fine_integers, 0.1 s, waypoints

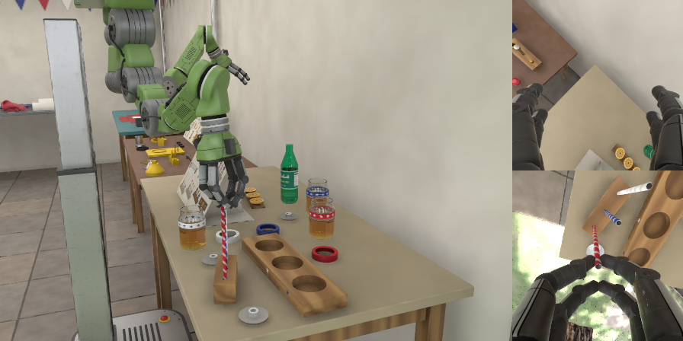R 210 -717 241, 9 -12 -99, 93 35 4, 2, tips 18 -9 147, 18 10 148, -18 7 146, -18 -5 146. L 551 380 416, 51 13 -85, 63 -73 26, 126, tips 18 74 147, 18 -74 147, -18 -74 147, -18 74 147. Base. Camera -25 -1591 543, 32 91 -25, 94 -33 -1
20992,-71676,24128,17107,24668,-664,233,1779,-853,14698,1842,980,14757,-1842,666,14584,-1842,-548,14594,55088,38018,41553,27335,11146,8397,12610,1842,7398,14659,1842,-7405,14655,-1842,-7406,14655,-1842,7404,14655,0,0,0

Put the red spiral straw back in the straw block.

20974,-71694,24072,17112,24662,-678,0,1794,-81,14364,1942,-220,14257,-1842,7,14321,-1842,147,14330,55094,38063,41538,27344,11137,8389,12610,1842,7401,14657,1842,-7408,14653,-1842,-7408,14653,-1842,7409,14653,23,47,-1
